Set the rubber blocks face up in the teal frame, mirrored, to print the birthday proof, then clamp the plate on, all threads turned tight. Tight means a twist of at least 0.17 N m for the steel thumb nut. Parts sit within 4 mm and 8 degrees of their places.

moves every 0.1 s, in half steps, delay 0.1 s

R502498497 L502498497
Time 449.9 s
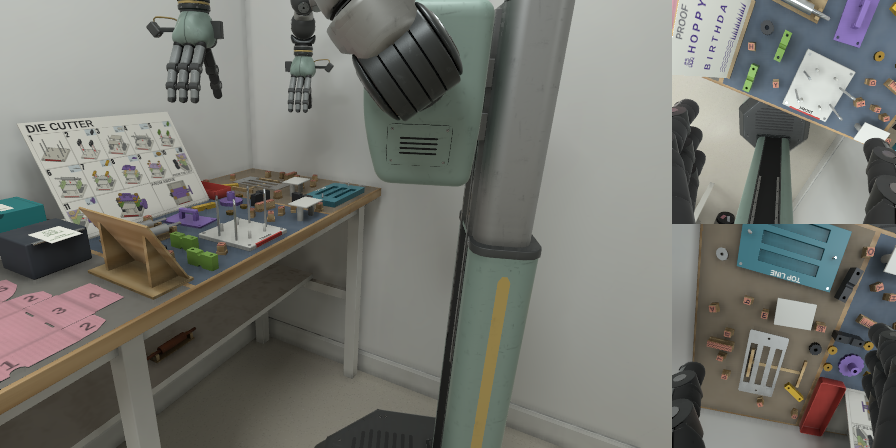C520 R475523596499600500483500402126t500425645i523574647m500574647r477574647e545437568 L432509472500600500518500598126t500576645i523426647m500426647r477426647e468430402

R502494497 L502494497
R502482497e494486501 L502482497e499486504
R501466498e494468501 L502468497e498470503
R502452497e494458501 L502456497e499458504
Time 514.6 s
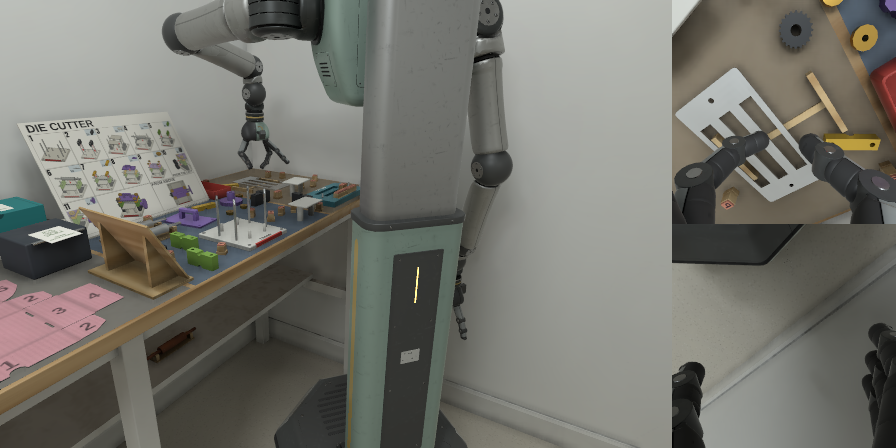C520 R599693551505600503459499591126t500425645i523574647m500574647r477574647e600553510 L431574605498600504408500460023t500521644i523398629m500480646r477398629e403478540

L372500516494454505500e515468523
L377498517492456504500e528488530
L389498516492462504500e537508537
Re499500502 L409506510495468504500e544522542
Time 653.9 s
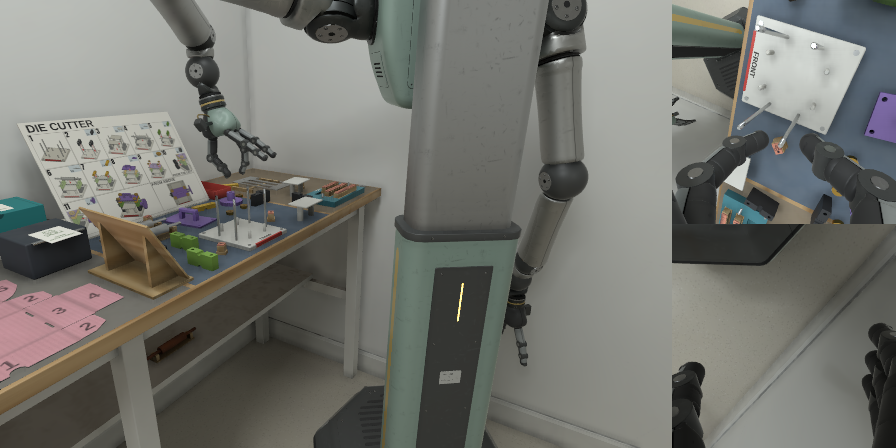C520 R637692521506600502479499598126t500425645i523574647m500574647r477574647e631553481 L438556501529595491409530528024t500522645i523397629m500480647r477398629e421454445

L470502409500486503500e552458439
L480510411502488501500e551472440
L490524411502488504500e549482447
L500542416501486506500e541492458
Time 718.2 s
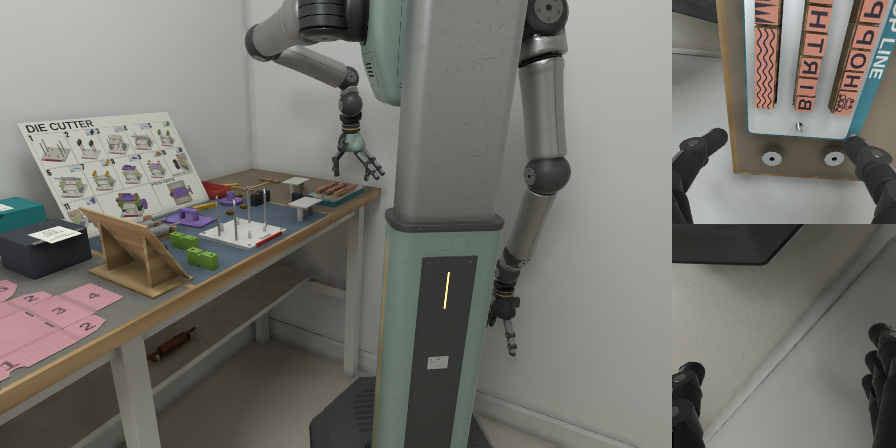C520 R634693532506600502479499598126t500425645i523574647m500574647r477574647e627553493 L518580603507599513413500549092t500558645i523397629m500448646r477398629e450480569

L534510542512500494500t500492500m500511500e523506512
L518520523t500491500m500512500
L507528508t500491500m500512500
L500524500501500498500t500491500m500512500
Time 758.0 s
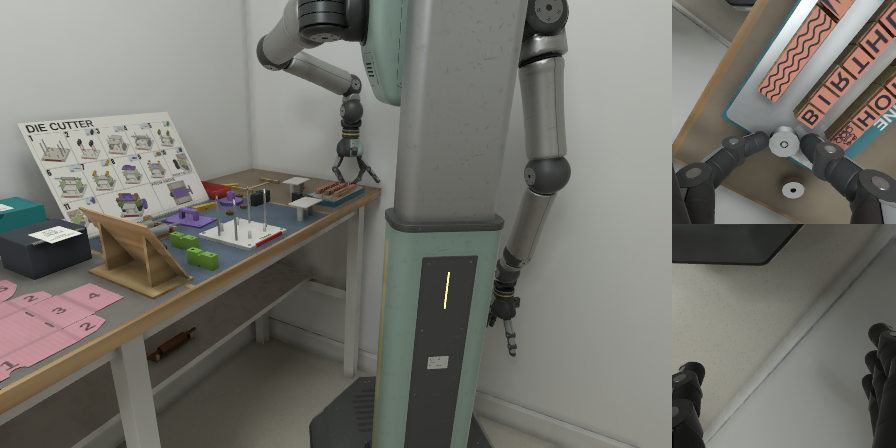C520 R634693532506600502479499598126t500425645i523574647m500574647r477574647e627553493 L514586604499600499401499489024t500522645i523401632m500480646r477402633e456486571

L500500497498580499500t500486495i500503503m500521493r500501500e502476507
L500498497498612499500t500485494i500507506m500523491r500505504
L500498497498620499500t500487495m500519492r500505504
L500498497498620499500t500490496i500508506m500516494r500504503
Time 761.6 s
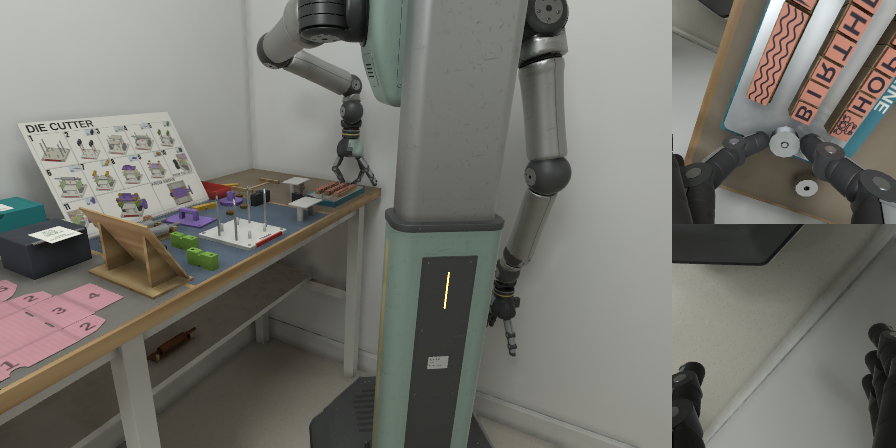C520 R634693532506600502479499598126t500425645i523574647m500574647r477574647e627553492 L514586604499600500400499504024t500522645i523409638m500480646r477410639e456485572

L500498497500516500500t500488496i500503502m500517493r500499499e505494504
L500500497500580500500t500485494i500506505m500522490r500506505
L500498497498612499500t500487496i500506505m500520492r500506505e506468509
L500498497498620499500i500507505r500506505
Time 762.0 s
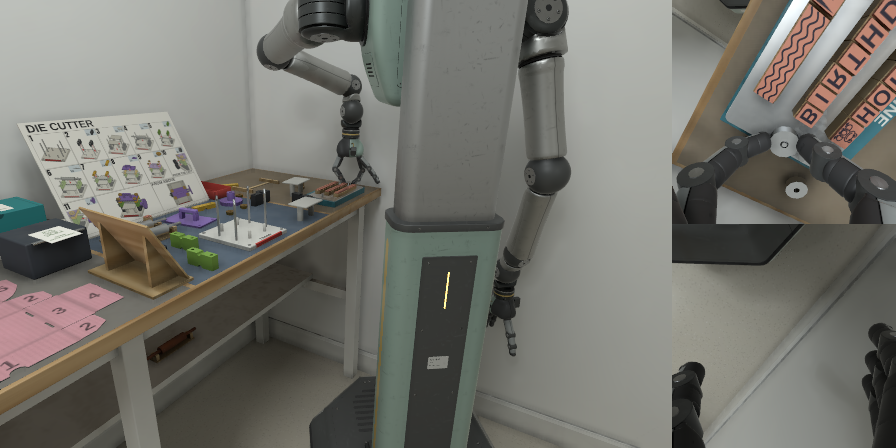C520 R634693532506600502479499598126t500425645i523574647m500574647r477574647e627553492 L514586604499600499401499510018t500519644i523404634m500483645r477403634e457485572

L500498497498620499500t500488496i500507504m500519493r500507505
L500498497498618499500t500490496i500505503m500516494r500505503
L500498497498588499500t500496499i500499500m500507498r500501500
L500498497500548500500t500499500i500496498m500501500r500496497
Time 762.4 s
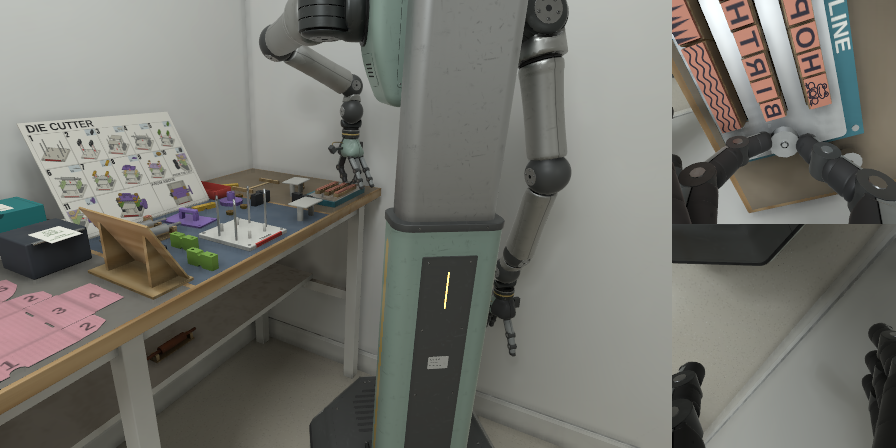C520 R634693532506600502479499598126t500425645i523574647m500574647r477574647e627553492 L514586604499600499446500584018t500519644i523412640m500484646r477411640e458479574

L500498497500482500500t500500499i500496497m500500499e498498499
L500498497503420500500t500500499m500500499
L500500497502388501500t500500499i500497498m500500499r500498499
L498500499502382501500t500501500m500499500
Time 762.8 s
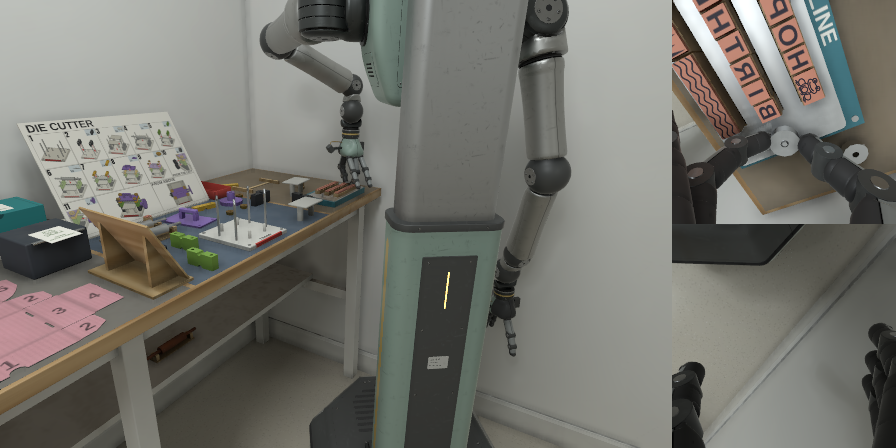C520 R634693532506600502479499598126t500425645i523574647m500574647r477574647e627553492 L514586604499600500439500579021t500521644i523410639m500482646r477407637e458479573

L500498500502380501500i500496497
L500498500502382501500t500501501i500489491m500499501r500492493e493520492
L498498499502410501500t500496499i500492493m500508498r500493494
L500498500500450500500t500491497i500497498m500514495r500497498
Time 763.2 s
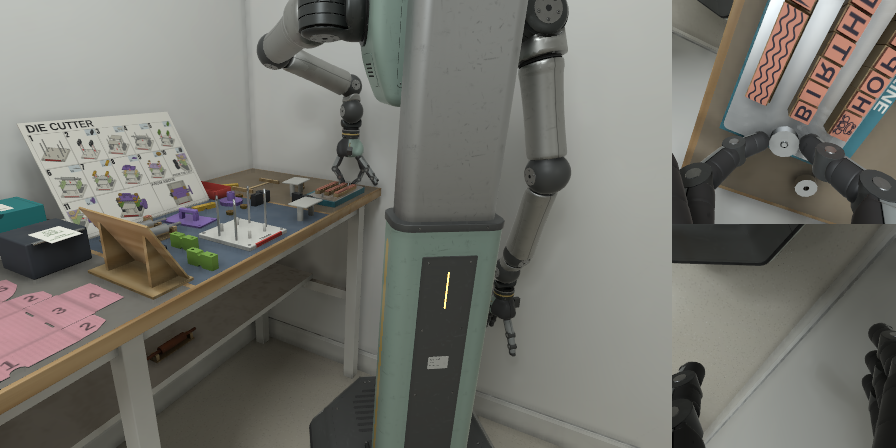C520 R634693532506600502479499598126t500425645i523574647m500574647r477574647e627553492 L514586604499600499400499504023t500522644i523406636m500481646r477405636e456485572

L500500497500518500500t500487495i500504503m500520492r500503502
L500498497500580500500t500485494i500506505m500523490r500506504
L500498497498612499500t500486495i500506505m500522491r500506505
L500498497498620499500t500486495i500507505r500507504e509472509
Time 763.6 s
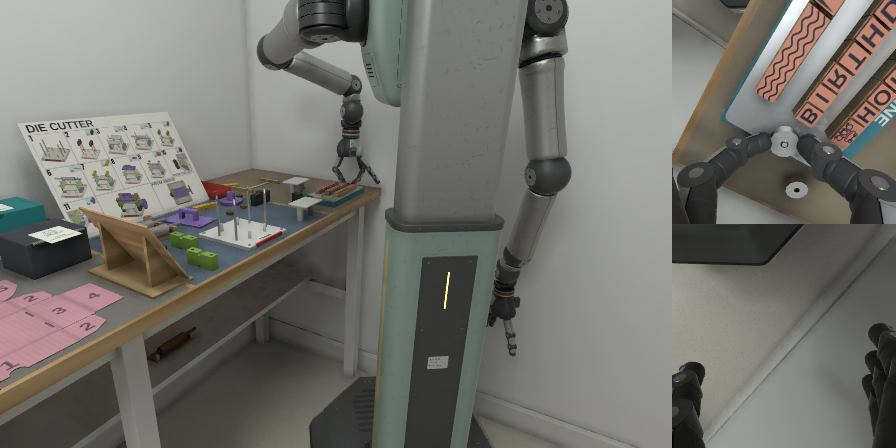C520 R634693532506600502479499598126t500425645i523574647m500574647r477574647e627553492 L514586604499600499400499510018t500519643i523404635m500483645r477405636e457485572

L500498497498620499500r500507504
L500498497498618499500t500488496i500503502m500518493r500505503e509466509
L500498497500588497500t500495498i500498499m500508497r500499500
L500498497500550500500t500499500i500496497m500501500r500496498
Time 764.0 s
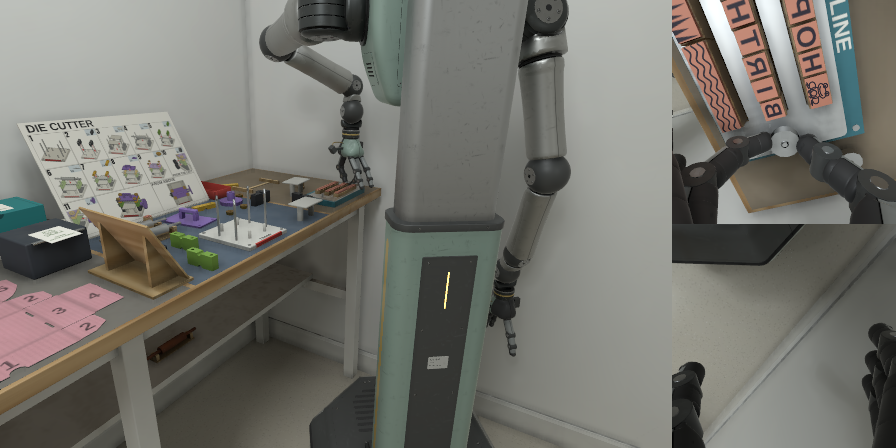C520 R634693532506600502479499598126t500425645i523574647m500574647r477574647e627553492 L514586604499600499445500584018t500519644i523410639m500484645r477413640e458479574

L500498497500484500500t500501500i500497498m500499500r500496497
L500498497502420501500r500497498
L498498499502388501500t500500499m500500499
L498500499502380501500e491524491
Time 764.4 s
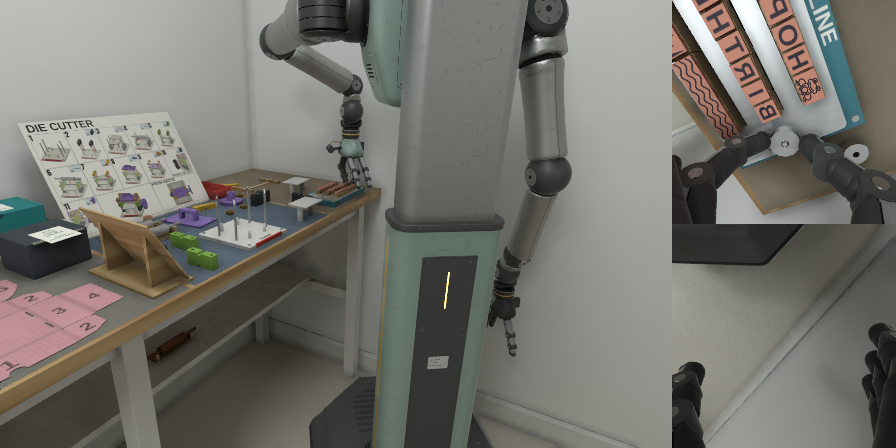C520 R634693532506600502479499598126t500425645i523574647m500574647r477574647e627553492 L514586604499600499439500580022t500521644i523406637m500482646r477409638e458479573

L500500500502380501500
L500498500502382501500
L498498499502412501500
L498498499502448501500
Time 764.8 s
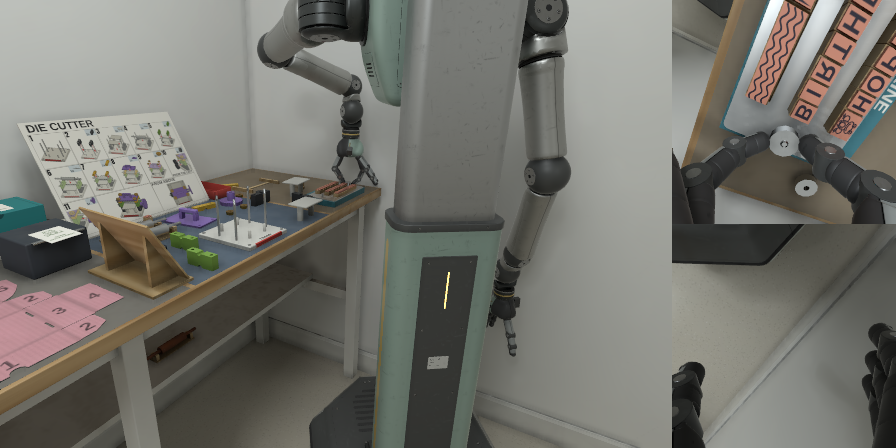C520 R634693532506600502479499598126t500425645i523574647m500574647r477574647e627553492 L514586604499600499400499503022t500521643i523406637m500481645r477407637e456485572

L498498499500476500500
hold
hold
L502498497t500503502i500492493m500498501r500490492
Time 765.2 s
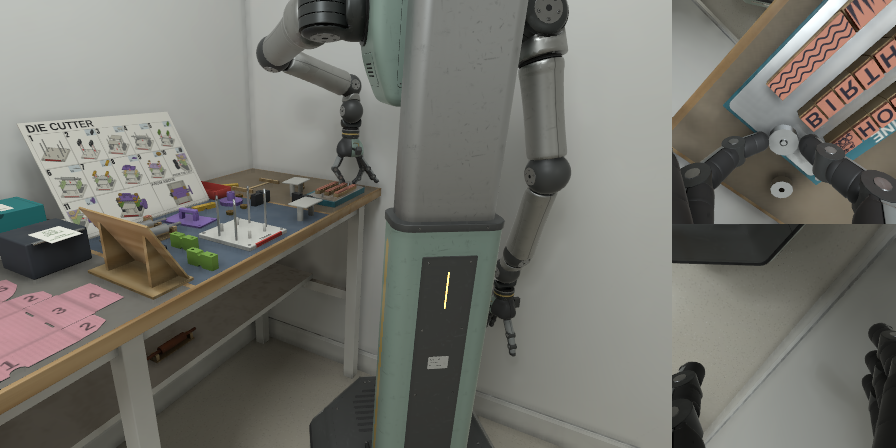C520 R634693532506600502479499598126t500425645i523574647m500574647r477574647e627553492 L514586604499600499402499479023t500521643i523406637m500481645r477408637e456487571

L502496497500502500500t500499501i500491492
L502496497500504500500
L500498497501504498500t500496501m500498501
L500498497501504498500t500501500m500499500
